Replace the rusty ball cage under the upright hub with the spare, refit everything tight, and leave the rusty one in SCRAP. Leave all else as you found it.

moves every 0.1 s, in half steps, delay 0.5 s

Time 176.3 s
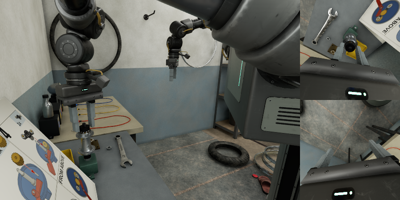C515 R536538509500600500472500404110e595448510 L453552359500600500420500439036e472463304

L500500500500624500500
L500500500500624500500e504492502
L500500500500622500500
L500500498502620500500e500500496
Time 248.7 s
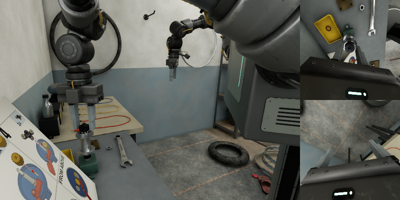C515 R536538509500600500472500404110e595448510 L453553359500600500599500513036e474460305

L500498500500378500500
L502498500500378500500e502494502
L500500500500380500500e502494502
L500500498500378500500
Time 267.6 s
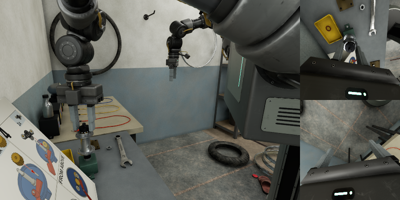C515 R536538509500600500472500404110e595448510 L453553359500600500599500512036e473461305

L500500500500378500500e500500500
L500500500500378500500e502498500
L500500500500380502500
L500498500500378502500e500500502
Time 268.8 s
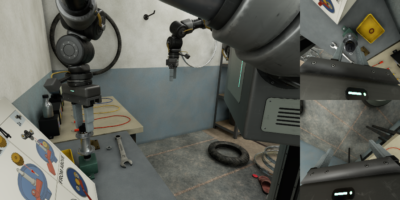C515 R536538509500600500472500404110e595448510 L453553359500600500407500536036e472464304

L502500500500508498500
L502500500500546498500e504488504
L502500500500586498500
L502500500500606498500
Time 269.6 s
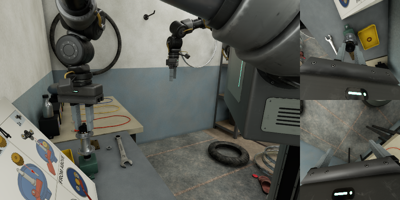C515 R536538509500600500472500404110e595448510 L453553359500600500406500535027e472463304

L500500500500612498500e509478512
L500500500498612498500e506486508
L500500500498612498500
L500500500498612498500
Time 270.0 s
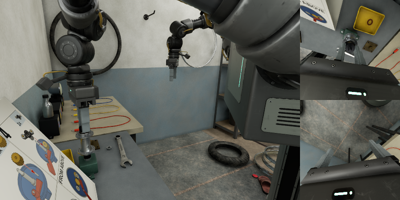C515 R536538509500600500472500404110e595448510 L453553359500600500461500592027e474460305

L500500500498612500500e500502502
L500500500500612500500
L500500500498612500500e498504502
L500500500498612500500
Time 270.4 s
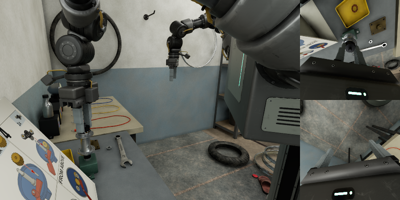C515 R536538509500600500472500404110e595448510 L453553359500600500541500591027e475457306

L500500500500610500500e502498504
L502500500500602500500e498504500
L502500500500592500500
L502500500500578500500
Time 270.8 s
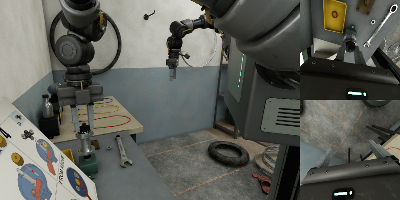C515 R536538509500600500472500404110e595448510 L453553359500600500595500532027e475457306

L502500500500566500500e500502502
L502500500500562500500e494512496
L502500500500562500500
L502500500500562500500
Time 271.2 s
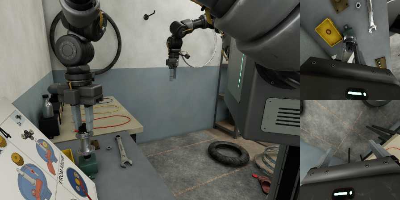C515 R536538509500600500472500404110e595448510 L453553359500600500592500460027e475457307

L502500500500558498500
L502500500500542498500
hold
hold
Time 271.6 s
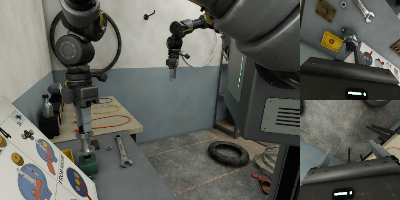C515 R536538509500600500472500404110e595448510 L453553359500600500567500426027e475457306

hold
L500500500500500500500
L500500500500492500513
L500500500500490500500
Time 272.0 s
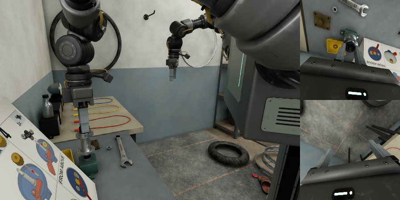C515 R536538509500600500472500404110e595448510 L453553359500600500548500412027e475456307

hold
hold
L500496500
L500482498500504500500
L502468502
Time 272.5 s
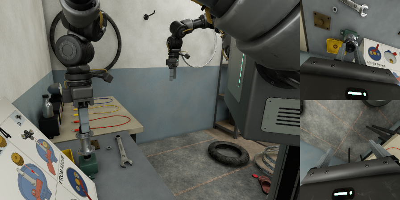C515 R536538509500600500472500404110e595448510 L453553359500600500550500413028e475457307

L507466518500480500500
L511478534500450500492
L514500549498424500500
L516522557498408500500
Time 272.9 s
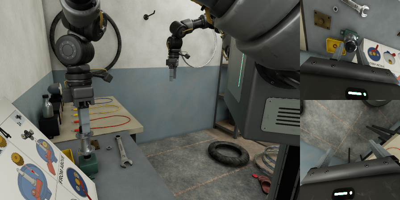C515 R536538509500600500472500404110e595448510 L453552359500600500550500414040e476456307

L516536559500400500500
L514540553500396502500
L514544545500394502500e486546541
L514548541500394500500e488548538
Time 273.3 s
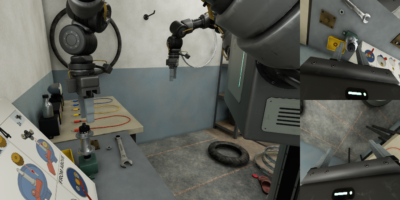C515 R536538509500600500472500404110e595448510 L455547365500600500574500433032e476455311

L510550538500396500500
L510554536500394502500
L509558530500394502500e491554528
L509562526500396500500e495548528
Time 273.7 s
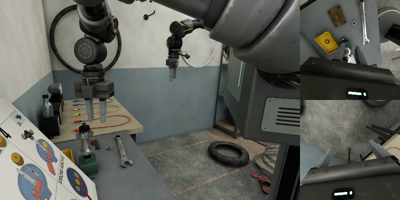C515 R536538509500600500472500404110e595448510 L458556377500600499600500503032e473465321

L507564520500404500500e495548522
L505560514500418502500
L502550506500436502500
L500534502500458500500
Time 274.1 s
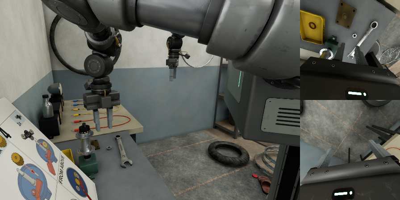C515 R536538509500600500472500404110e595448510 L461567385500600499570500571032e471477328

L500518500500478500500
hold
L502500500
hold
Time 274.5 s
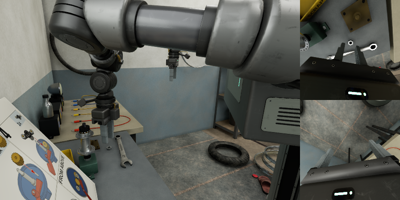C515 R536538509500600500472500404110e595448510 L462580388500600499516501599032e470487332

L500502500
L500510500
L500520498
L500522498
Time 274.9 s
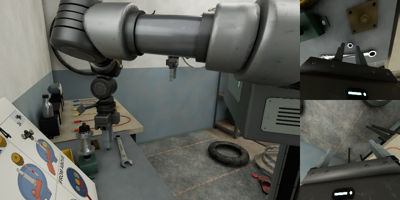C515 R536538509500600500472500404110e595448510 L462582388500600499507501600032e470490332

L500518500
hold
hold
hold
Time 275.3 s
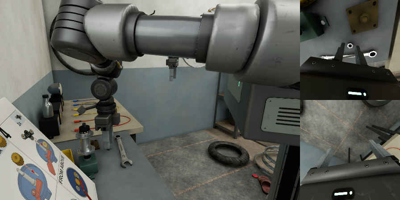C515 R536538509500600500472500404110e595448510 L462584388500600499507501600032e470491333

hold
L500500498500500500468
hold
hold
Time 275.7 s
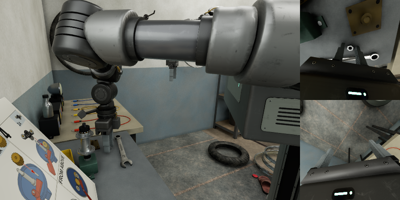C515 R536538509500600500472500404110e595448510 L462586388500600499507501600032e470493333

hold
hold
hold
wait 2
L500482500500488500500
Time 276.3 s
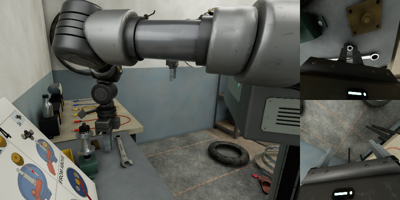C515 R536538509500600500472500404110e595448510 L462586388500600499507501600016e470493333

L500462498500470500500e500472492
L498442494500442500500e501454484
L497432488500418500500e503444482
L495430480500404500500e505438478
L493432476500396500500e505442474
L491436472500392500500e507440470
